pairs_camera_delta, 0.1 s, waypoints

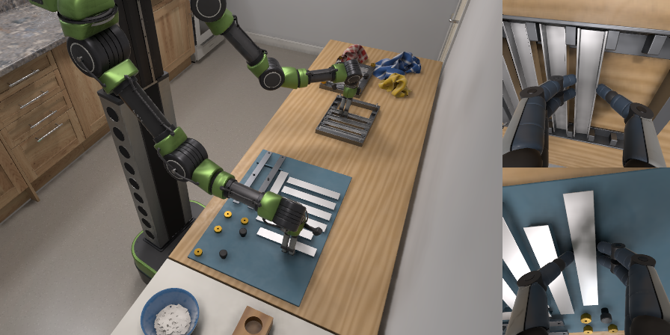R 134 245 1216, 0 72 69, -44 62 -65, 34, tips 0 -26 145, 12 25 146, -12 25 146. L 433 -253 1736, -6 80 60, 45 -52 73, 28, tips 0 23 144, 12 -22 147, -12 -22 147. Base. Camera 1904, 0 -72 -69

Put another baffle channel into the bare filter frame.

R: position x=+0 y=+0 z=+0 rotation rx=+0.3 ry=+0.0 rz=-0.1 grip=-19 thumb thumb_x=+0 thumb_y=+4 thumb_z=+0 index index_x=+0 index_y=-5 index_z=+0 middle middle_x=+0 middle_y=-5 middle_z=+0 | L: position x=+0 y=+0 z=+0 rotation rx=-0.5 ry=-0.1 rz=+0.1 grip=+5 thumb thumb_x=+0 thumb_y=+1 thumb_z=+0 index index_x=+0 index_y=-2 index_z=+0 middle middle_x=+0 middle_y=-2 middle_z=+0 | base forward=+0 left=-1 turn_left=+0.0
